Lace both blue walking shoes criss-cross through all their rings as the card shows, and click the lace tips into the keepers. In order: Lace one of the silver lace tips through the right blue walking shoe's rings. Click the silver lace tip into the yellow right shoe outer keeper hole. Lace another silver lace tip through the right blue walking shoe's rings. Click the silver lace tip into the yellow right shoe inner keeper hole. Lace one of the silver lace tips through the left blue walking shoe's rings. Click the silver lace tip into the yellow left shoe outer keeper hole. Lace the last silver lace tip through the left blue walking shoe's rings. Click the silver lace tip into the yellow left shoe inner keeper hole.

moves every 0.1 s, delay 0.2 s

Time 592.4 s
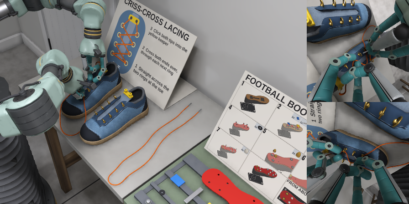C544 R431719497518585549424543452007t500524614i505501644m494501644e424649401 L440714506491592462436465432021t500472602i512493647m488493646e385664565

hold
Lt500500501
R499499500 Lt500499501
Lt500499502
hold
R499499500
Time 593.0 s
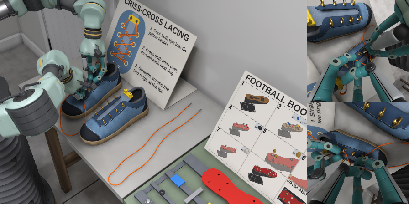C544 R431719497518585549424543452007t500524613i505501644m494501644e424649401 L440714506491592463436466431021t500472602i512493647m488493646e385663564

Lt500501498
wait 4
Lt500500501
Lt500499501
R499500500501500502500e501502499 L499499500501499502500t500499502
R500501500503500505500 L500499500502499505500
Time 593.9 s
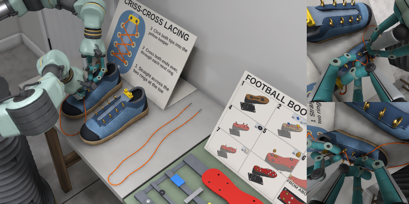C544 R432719497518585549424543452007t500524613i505501644m494501644e424649401 L440714506491592463436466431021t500472601i512493647m488493646e385663564

R501502501504500508500 L501500500504498510500
R502504502505500508500 L502501499505497514500t500501498
R502504502504500506500 L503502499507497517500
R501503502503500504500 L503502499507497519500
